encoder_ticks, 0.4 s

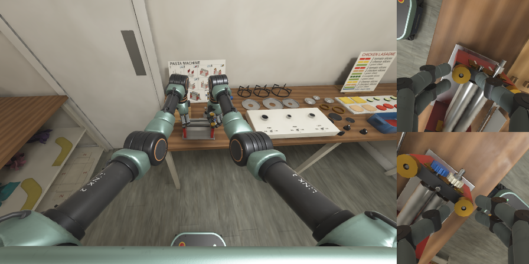R joints 61 -16 40 -8 -102 150, 666 -82 135, 0 0 -100, -74 -68 0, 31, tips 0 -25 145, 12 23 146, -12 23 146. L joints 61 -16 40 -8 -102 -146, 666 82 137, 0 0 -100, 93 37 0, 30, tips 0 24 146, 12 -23 147, -12 -23 147. Torso joints 772. Base. Head 0 49. Camera 134 0 671, 65 0 -76, 0 -100 0
2739,1871,2505,1959,892,3750,31,0,-25,145,12,23,146,-12,23,146,2744,1870,2500,1959,892,385,30,0,24,146,12,-23,147,-12,-23,147,772,0,0,2048,2049,2606

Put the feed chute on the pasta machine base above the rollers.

2668,1963,2680,2051,850,3669,31,0,-25,145,12,23,146,-12,23,146,2732,1875,2572,1940,876,575,30,0,24,146,12,-23,147,-12,-23,147,772,0,0,2048,2050,2605
